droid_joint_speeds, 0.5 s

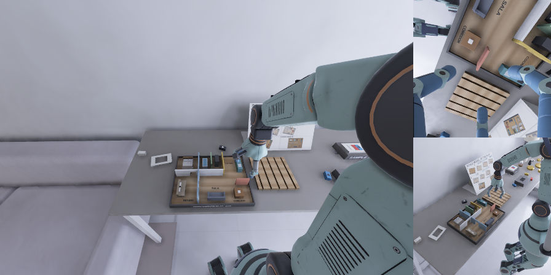R joints 19 -2 126 4 47 -1, 312 -111 196, 1 -1 -100, 94 -35 1, 83, tips 0 -50 147, 43 25 147, -43 25 146. Torso joints 260. Base. Camera 50 181 692, 67 -26 -69, -36 -93 0

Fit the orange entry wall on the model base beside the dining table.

[0.00, -0.01, -0.01, 0.00, 0.02, 0.00, 0.41, 0.000, 0.000, 0.000, 0.000, 0.000, 0.000, 0.000, 0.000, 0.000, 0.000, 0.000, 0.000, 0.000]
